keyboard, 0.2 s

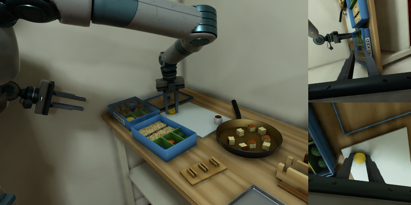R 43 488 975, 0 100 0, 99 0 13, 38. L -338 355 840, 82 44 37, -39 89 -22, 30. Base. Camera 512, -4 41 91, 100 9 0

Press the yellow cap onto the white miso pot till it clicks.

R> d3 r14 s2 x8
